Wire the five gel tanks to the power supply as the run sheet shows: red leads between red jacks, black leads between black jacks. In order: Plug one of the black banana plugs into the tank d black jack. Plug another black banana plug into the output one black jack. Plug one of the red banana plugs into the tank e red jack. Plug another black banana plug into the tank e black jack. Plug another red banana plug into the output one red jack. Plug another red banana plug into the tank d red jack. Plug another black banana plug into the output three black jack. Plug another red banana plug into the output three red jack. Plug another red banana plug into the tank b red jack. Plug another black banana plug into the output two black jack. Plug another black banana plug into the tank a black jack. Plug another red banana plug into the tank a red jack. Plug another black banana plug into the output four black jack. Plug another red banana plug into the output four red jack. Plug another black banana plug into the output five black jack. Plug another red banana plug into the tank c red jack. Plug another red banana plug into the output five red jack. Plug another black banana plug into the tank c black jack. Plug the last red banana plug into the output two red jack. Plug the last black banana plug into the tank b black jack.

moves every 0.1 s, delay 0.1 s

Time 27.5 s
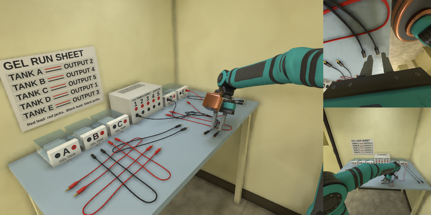C524 R553623450469586460580500440026

R498513496
R499508497
hold
hold
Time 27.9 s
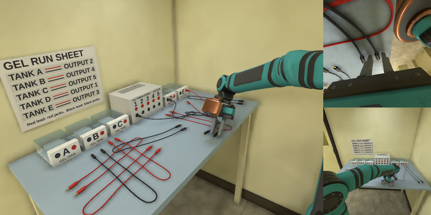C524 R553627450470586460580500440026

hold
R501499499500500500474
hold
hold
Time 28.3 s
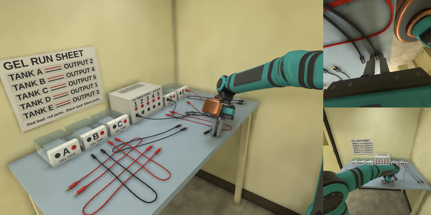C524 R553627450470586460580500440011

R500499499
R500497500
R500488502500501500500
R499477508500502500500
R498465525500507500500
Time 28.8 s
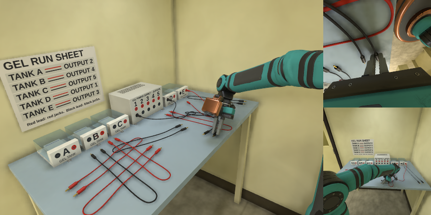C524 R553623451469586460579500439011

R496458544500512500500
R494459561500518500500
R493464570500524500500
R492471574501529500500
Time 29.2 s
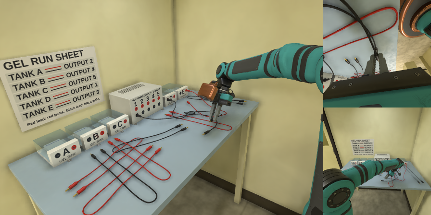C524 R551611468463586466567499426011

R491476577501532500500
R490481578501533500500
R490484580501533501500
R489488580501533501500
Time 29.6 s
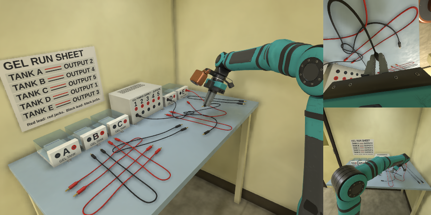C524 R548604497453587483532499405011

R489490580501533501500
R488493580501534500500
R487496581502534500500
R485499581502534500500
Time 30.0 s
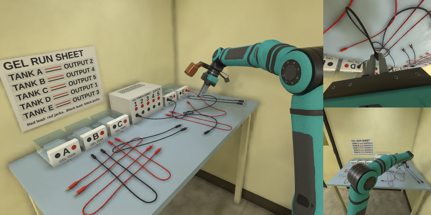C524 R544602524450587502495499400011

R484502580502534500500
R482506579502534501500
R481510577502533501500
R479516570502531501500
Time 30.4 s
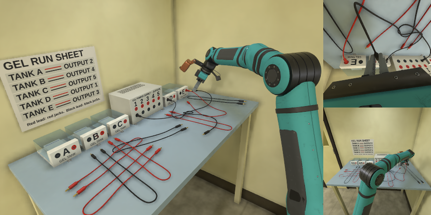C524 R538605550455587520458499409011

R479519559501527500500
R481519542501521500500
R484516527501515500500
R491510513501509500500
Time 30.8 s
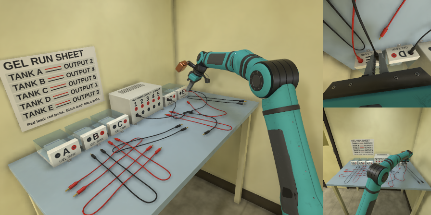C524 R533611564460587530439499420011

R496504505
hold
hold
hold
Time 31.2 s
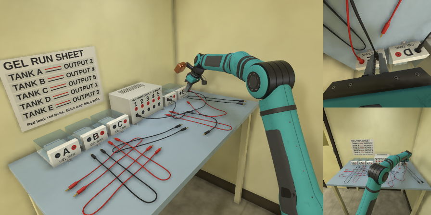C524 R532612566461587532436500423011

hold
hold
hold
R497507502501500501500
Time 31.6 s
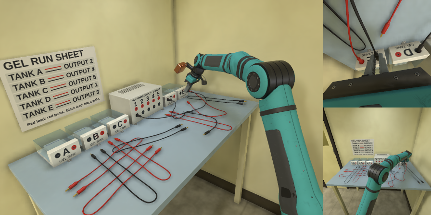C524 R532612566461587532436500423011

R493515504502500501500
R491517506
R491511505
R492504505
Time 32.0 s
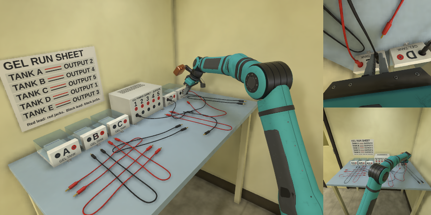C524 R529617568461586533436500423011

R491499506
R490499508
R489499509
R488499508
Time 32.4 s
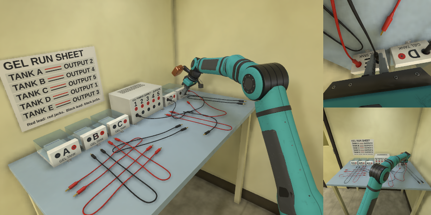C524 R526618570461586533436500423011

R490499507
hold
R495499503
hold
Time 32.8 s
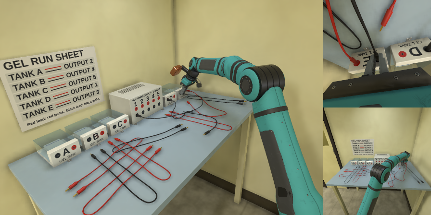C524 R525618571462587532436500423011

hold
R498499500
R501499498
hold
R501499498
hold
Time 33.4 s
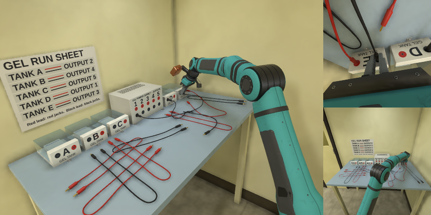C524 R525618571461586533436501423011

hold
R500499498500500501514
hold
hold
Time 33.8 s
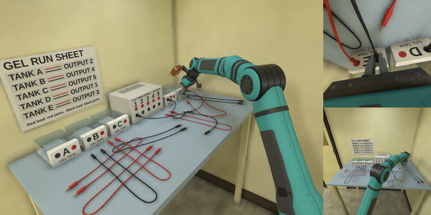C524 R525618571460586533436500423025

hold
R503493497
R505485495
R506475487
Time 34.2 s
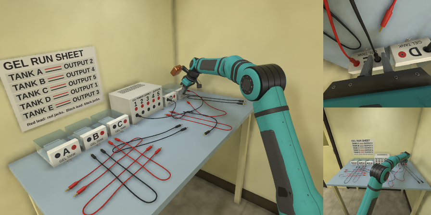C524 R526616570460585533436500423025

R505466475
R499466460
R491473449500499499500
R484482442
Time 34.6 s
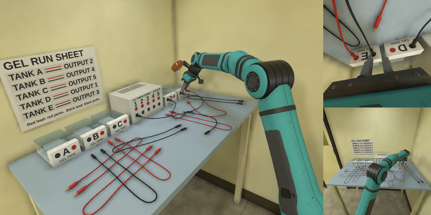C524 R525606558460586533436500423025

R479490439
R477495438
R476498438499500500500
R475501438
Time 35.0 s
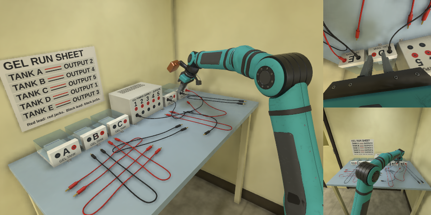C524 R517605538461586533436500423025

R475504439
R474507440499499499500
R473512441
R474518446
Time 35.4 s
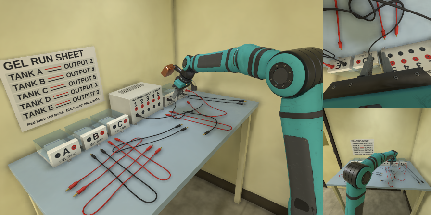C524 R508608518461586532437501422025

R477523455
R482525467
R487523480
R493517490
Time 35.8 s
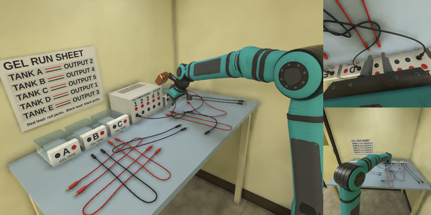C524 R502616508461587532437500422025

hold
hold
hold
hold
R499506500500497500495
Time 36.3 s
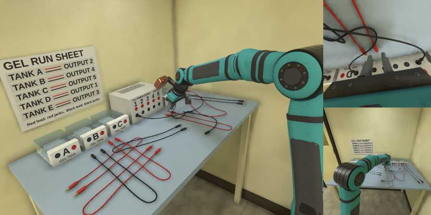C524 R501618508461587532437500422025

R497513500500495500500
R496519501500494500500
R496520501500495500500
R497516501
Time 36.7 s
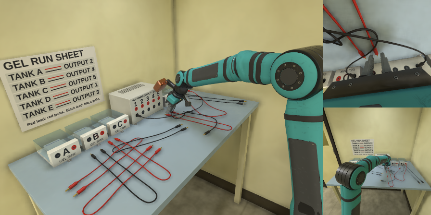C524 R500624509459587529442500419020

R498511500
hold
hold
hold
